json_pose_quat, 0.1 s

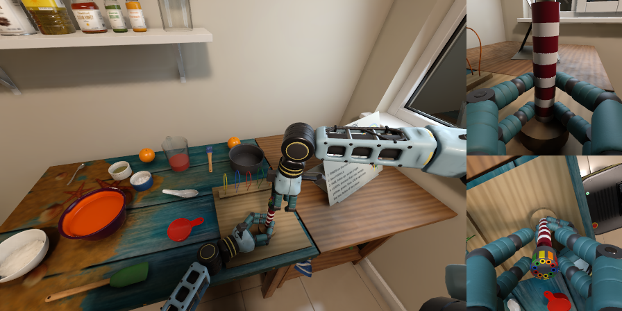R 405 -228 946, 0 0 -100, -94 35 0, 20, tips 19 -18 131, 19 19 131, -19 21 132, -19 -22 132. L 411 -206 820, 31 -95 -1, -95 -31 0, 14, tips 20 15 130, 19 -15 130, -19 -15 130, -19 15 130. Base. Camera 134 -20 1389, 75 -17 -64, -22 -97 0
{"right": {"position": [0.405, -0.228, 0.946], "rotation": [0.001, -0.570, 0.822, -0.001], "gripper": 0.020, "thumb": [0.019, -0.018, 0.131], "index": [0.019, 0.019, 0.131], "middle": [-0.019, 0.021, 0.132], "ring": [-0.019, -0.022, 0.132]}, "left": {"position": [0.411, -0.206, 0.820], "rotation": [0.411, 0.577, -0.417, 0.569], "gripper": 0.014, "thumb": [0.020, 0.015, 0.130], "index": [0.019, -0.015, 0.130], "middle": [-0.019, -0.015, 0.130], "ring": [-0.019, 0.015, 0.130]}, "base": [0.000, 0.000, 0.000]}

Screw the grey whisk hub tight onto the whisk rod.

{"right": {"position": [0.396, -0.221, 0.945], "rotation": [-0.001, -0.304, 0.953, 0.001], "middle": [-0.019, 0.012, 0.129], "ring": [-0.019, -0.011, 0.129]}, "left": {"position": [0.411, -0.205, 0.817], "rotation": [0.410, 0.579, -0.417, 0.568], "gripper": 0.001, "thumb": [0.019, -0.021, 0.107], "index": [0.019, 0.035, 0.073], "middle": [-0.019, 0.035, 0.075], "ring": [-0.019, -0.036, 0.076]}}
